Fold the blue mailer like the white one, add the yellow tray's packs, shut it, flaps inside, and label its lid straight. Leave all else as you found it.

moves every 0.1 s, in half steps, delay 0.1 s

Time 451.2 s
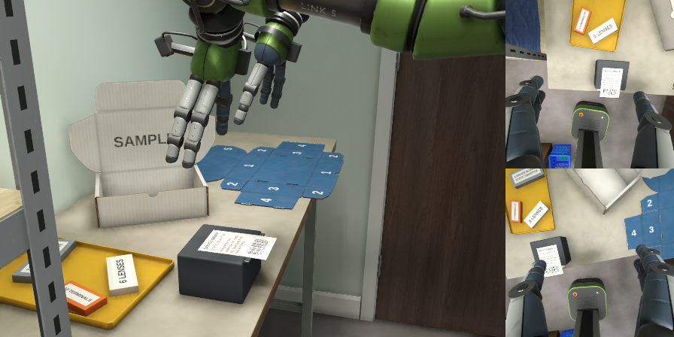C520 R501554482473596511536500593126t500425646i512574647m488574647e606503469 L483552424480598505529501596126t500575645i512426647m488426647e569504371

B508463503
B509458504
B511453505
B512448506
B513444506
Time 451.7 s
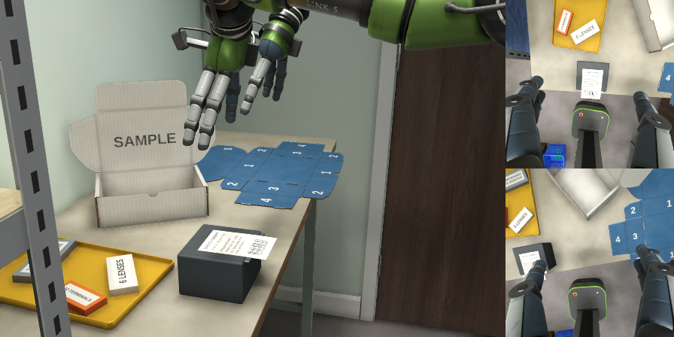C520 R504554503473596510535500594126t500425646i512574647m488574647e608503492 L487552444480598505528501596126t500575645i512426647m488426647e573504394

B513441506
B514438506
B514435506
B515433507
B515432507
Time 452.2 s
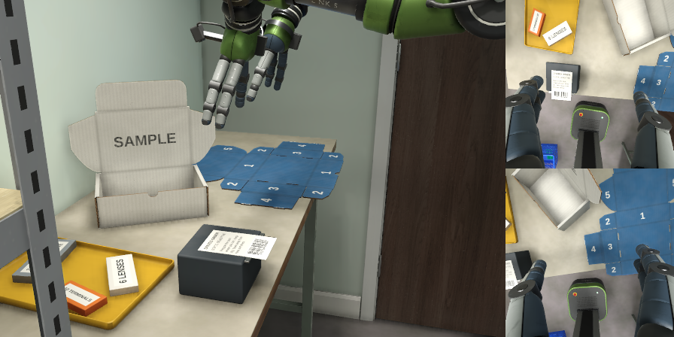C520 R506554534473596509533500595126t500425646i512574647m488574647e611503526 L490552475480598504525501597126t500575645i512426647m488426647e578504427

B515432507
B515432507
B515433507
B515434507
B515436506
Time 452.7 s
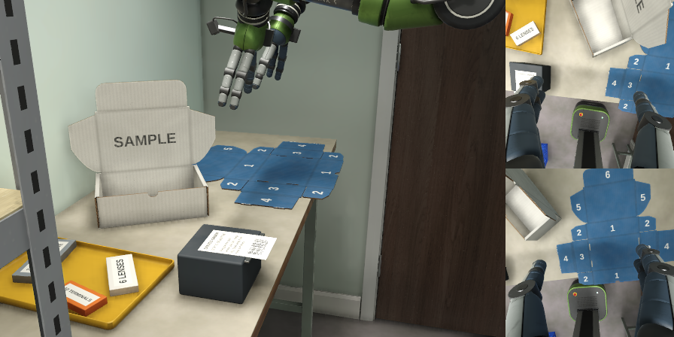C520 R508554568472596508530500595126t500425646i512574647m488574647e613503562 L494552508480598504523501597126t500575645i512426647m488426647e583504462

B514438506
B513441506
B512445506
B512449505
B511453505
